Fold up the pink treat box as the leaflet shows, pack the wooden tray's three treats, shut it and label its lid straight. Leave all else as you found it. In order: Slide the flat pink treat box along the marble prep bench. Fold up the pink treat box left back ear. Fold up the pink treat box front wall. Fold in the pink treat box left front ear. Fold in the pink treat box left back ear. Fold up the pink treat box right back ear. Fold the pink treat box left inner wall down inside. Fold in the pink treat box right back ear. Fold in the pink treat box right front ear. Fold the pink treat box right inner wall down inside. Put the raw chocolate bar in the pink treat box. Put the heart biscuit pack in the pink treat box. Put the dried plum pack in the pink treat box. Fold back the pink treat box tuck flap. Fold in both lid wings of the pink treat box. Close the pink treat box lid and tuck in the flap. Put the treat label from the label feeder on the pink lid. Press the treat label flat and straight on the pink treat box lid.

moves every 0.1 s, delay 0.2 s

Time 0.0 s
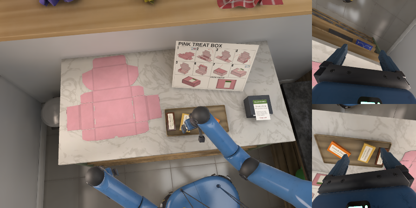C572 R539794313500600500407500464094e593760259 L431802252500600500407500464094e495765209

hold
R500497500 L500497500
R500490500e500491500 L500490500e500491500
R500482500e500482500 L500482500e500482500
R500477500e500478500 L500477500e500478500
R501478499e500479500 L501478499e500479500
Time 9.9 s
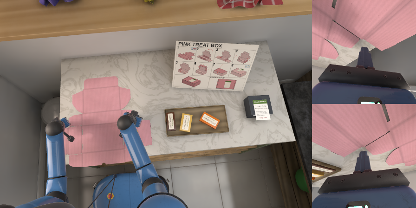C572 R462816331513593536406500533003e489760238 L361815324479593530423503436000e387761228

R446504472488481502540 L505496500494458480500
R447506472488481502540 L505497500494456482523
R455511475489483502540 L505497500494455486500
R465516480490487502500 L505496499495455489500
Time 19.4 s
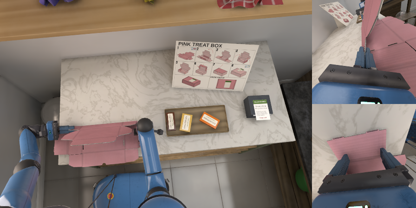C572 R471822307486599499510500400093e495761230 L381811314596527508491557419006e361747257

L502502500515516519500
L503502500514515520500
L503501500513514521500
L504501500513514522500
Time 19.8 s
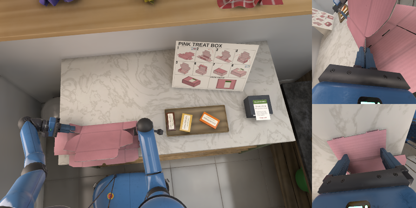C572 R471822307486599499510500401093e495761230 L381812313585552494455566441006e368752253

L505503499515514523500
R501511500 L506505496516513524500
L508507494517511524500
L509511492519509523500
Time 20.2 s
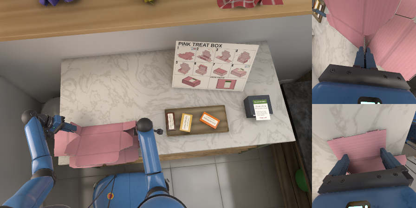C572 R471822307486599498511500401093e495761230 L382811313561579492425555464008e377756245

L508514490518507519500
L507514491511505511500
L507514493504503505500
hold
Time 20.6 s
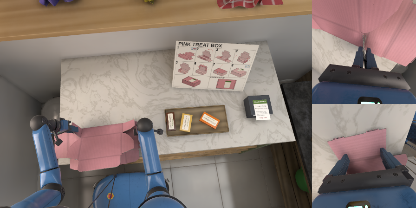C572 R471822307487599499512500401093e495761230 L384811312538592507410539482011e384760232

hold
hold
L503511498489499489500
L501508501479496478500
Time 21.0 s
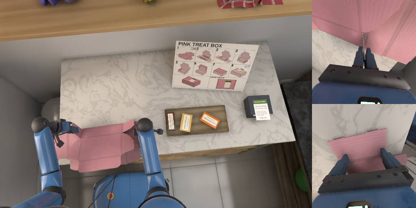C572 R471822307487599498512500401093e495761230 L384811312537592509409538482011e385760231

L498506504478493473500
L496505505481490472500
L496505504484487472500
L497505504485485472500
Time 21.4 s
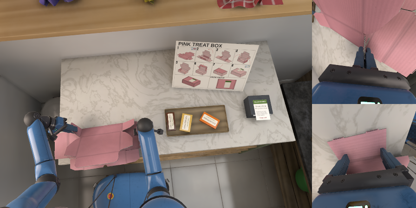C572 R471822307486599498511500401093e495761230 L382811313568573492432559456009e375756246

L498504504485483474500
L498503504484481476500
L498501505482480478500
L498499506480480480500
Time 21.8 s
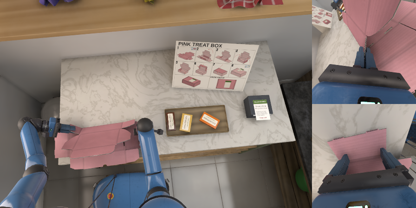C572 R471822307486599499510500400093e495761230 L381812313591541502473563427007e366751253

L499498507478480482500
L500497507476479485500
L501496507475478487500
L501496507475478489500
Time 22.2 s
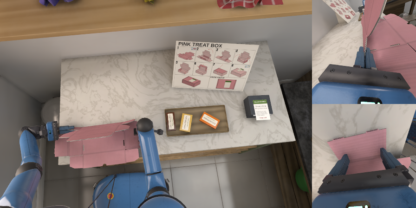C572 R471822307486599499509500400093e495761230 L380812316595522522513536408007e363750252

L502496510473479492500
L502497511473483494518
L501498509481490496500
R499508498500500500500 L499499506490496497523
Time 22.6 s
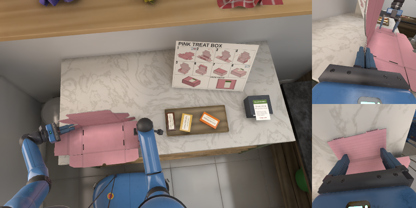C572 R471822307486599499508500400093e495761230 L380810318588526540542495410007e372757240

R493495499500505502500 L489499500495498498500
R485481501499514503500 L479499490497498499500
R475480504500525502500 L477496480498490501500
R468490504500533500500 L480495473497480503500
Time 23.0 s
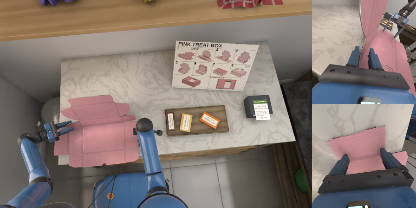C572 R468818308485599500498499400093e495761230 L375810318586529541546484413030e371757239

R464497504500538500500 L490494473503488508500
R462498505500542500500 L502494480514510516500
R460499508499544500500 L508497486520526521503
R459500509499545500500 L508499489522531523500
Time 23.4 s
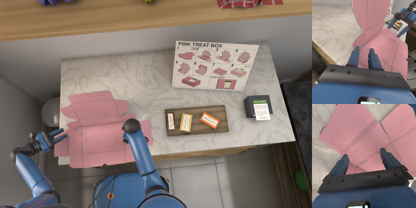C572 R453815309487599508444500417093e492761232 L371807307577537551556498417030e381761225

R458500508499545500500 L507500488523532523505
R458499506499546500500 L507499486523532523500
R465501504500540500500 L507498485523532524500
R482510501499521500500 L507497485523533524500
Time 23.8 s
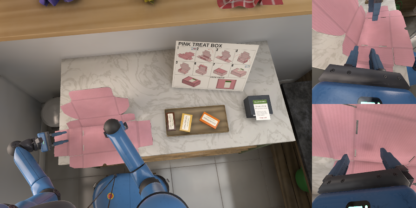C572 R434815313496599513404500473093e484759241 L374806302580552528505541409035e380760227

R496516499498506500500 L507498487523533524503
R501514500498500500500 L507499489523533524500
R501511500 L508500488523533523500
R501509500499500501500 L509501487522534522500
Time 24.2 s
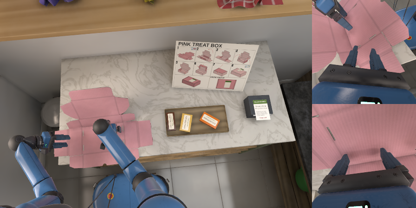C572 R429820313499599511400500491093e479757244 L377806296566574513445559441038e385761223

R500508499 L512502486521536521505
R500511499 L516504485519537520500
R501514499 L519506485518538519503
L522507485516539519500
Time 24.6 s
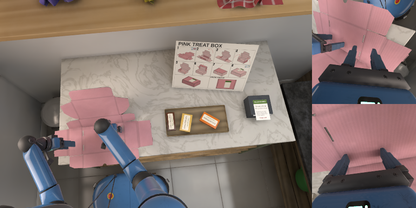C572 R429822313499599511400500491093e479757245 L383806289544589509410544500043e391761213

R501514499 L525509484514539519504
L528511483512540518500
L530511483511541517503
L531511483510540517500
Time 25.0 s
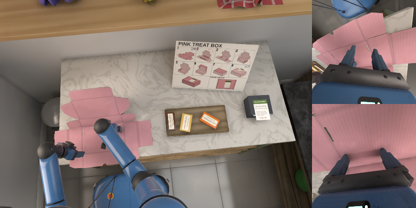C572 R429822313499599510400500491093e479757245 L394810281521597509421511560050e391759197

L531512483509539516504
L531511485508538516500
L529510486508534515500
L519507492505522508500
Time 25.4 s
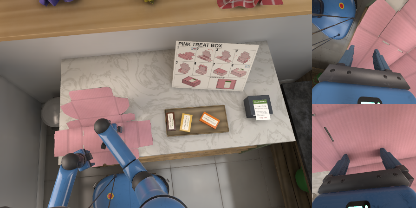C572 R429822313499599511400500491093e479757245 L408815273502599517471485594057e377756190

L506503498501508502500
hold
hold
hold
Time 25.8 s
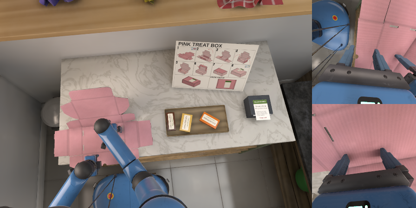C572 R429822313499599510400500491093e479757245 L413816271498598522492478597057e372755191

hold
L500500502
L500500503
hold
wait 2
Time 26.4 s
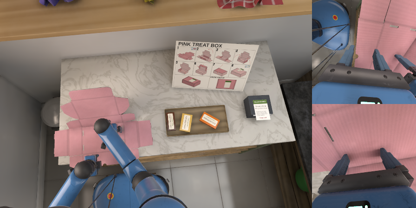C572 R429822313499599510400500491093e479757245 L413816271498598521492479597057e372755191

L502508501500498500500
L505515501500497500500
L503516503
L500513505
L499507508
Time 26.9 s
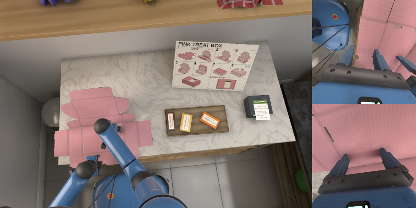C572 R429822313499599510400500491093e479757245 L414820271497598521489478597057e372756193

L498502510
L498499508
L499496506
L499490507
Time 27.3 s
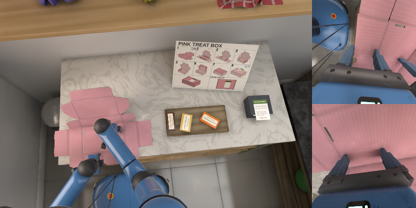C572 R429822313499599510400500491093e479757245 L414823273498598521489479597057e374757194

L499485508501500500488
L499482509502500500500
L499480511504500500482
L495479516507499497500
